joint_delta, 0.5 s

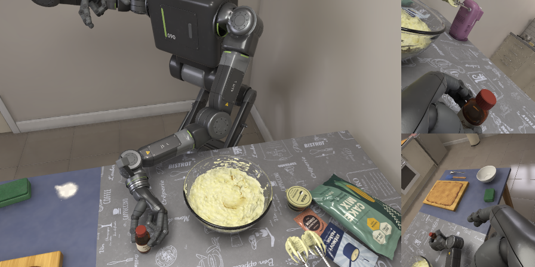R joints 107 41 -45 139 -95 100 -26, 336 -59 448, 27 82 -50, 83 -46 -31, 96, tips 15 -12 123, 23 105 124, 6 106 125, -10 40 66, -21 39 60. L joints 42 5 -30 60 -51 -84 162, 663 295 44, 86 33 -38, 36 -93 0, 31, tips 15 -22 124, 24 -67 125, 6 -68 125, -10 -41 58, -21 -40 53. Torso joints 248. Camera 888 627 780, -60 -41 -69, -56 83 -1

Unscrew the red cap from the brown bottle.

R563433330268725509718465t500522501i500476501m500478500r500500501l500500500 L457534446677494446401485t502472491i498514496m500514495r499499498l500499499 T501
